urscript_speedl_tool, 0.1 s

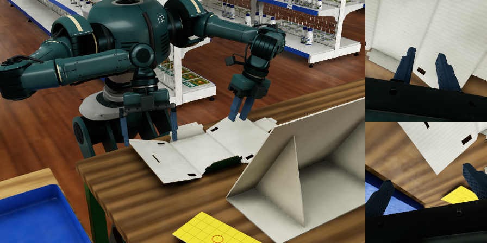R -93 545 991, 7 95 -29, 99 -3 16, 110. L 144 561 1143, -30 95 -1, 77 26 58, 34. Base. Camera 665, -1 45 89, 100 2 0

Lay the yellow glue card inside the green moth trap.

speedl(in_tool([-0.226, 0.016, 0.087, -0.29, -0.31, -0.76]), a=5) # right
rq_move(0) # right
speedl(in_tool([-0.042, 0.195, -0.034, -0.23, -0.27, -0.57]), a=5) # left
rq_move(150) # left
set_base([0.000, 0.000, 0.00])
